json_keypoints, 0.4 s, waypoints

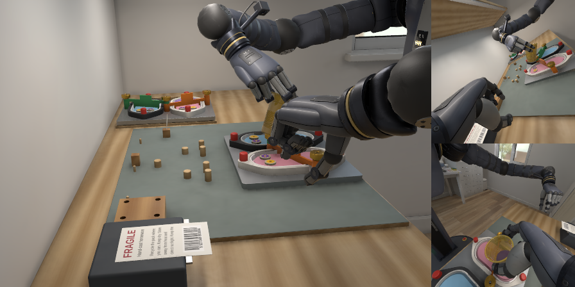R 468 60 155, -45 -10 -88, -27 96 3, 54, tips 15 11 124, 23 81 125, 6 80 125, -10 43 56, -22 41 51. L 525 367 147, 19 -36 -91, -42 81 -41, 22, tips 15 -21 124, 15 -72 125, 6 -43 74, -10 -40 66, -22 -39 59. Base. Camera 683 869 360, -8 -94 -33, -99 10 -3
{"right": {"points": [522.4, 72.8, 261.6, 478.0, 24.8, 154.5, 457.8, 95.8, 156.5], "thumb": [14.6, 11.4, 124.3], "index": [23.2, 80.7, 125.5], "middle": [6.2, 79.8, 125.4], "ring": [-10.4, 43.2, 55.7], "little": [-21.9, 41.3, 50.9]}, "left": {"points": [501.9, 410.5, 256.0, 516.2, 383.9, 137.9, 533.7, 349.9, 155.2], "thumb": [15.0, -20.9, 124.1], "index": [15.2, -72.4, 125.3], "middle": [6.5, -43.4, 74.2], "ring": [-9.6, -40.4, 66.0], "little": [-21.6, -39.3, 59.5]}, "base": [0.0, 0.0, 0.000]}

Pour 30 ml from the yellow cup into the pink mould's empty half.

{"right": {"points": [466.0, 103.3, 261.5, 452.3, 63.1, 145.4, 425.0, 115.6, 145.6], "thumb": [15.2, 22.2, 123.5], "index": [22.8, 75.6, 125.2], "middle": [6.2, 74.5, 124.5], "ring": [-10.2, 42.7, 55.7], "little": [-21.3, 40.8, 51.8]}, "left": {"points": [501.6, 410.0, 256.5, 516.0, 383.5, 138.4, 533.4, 349.4, 155.6], "thumb": [15.1, -20.3, 124.3], "index": [15.9, -72.6, 125.5], "middle": [6.4, -43.5, 74.4], "ring": [-9.7, -40.3, 65.6], "little": [-21.2, -39.2, 58.6]}}
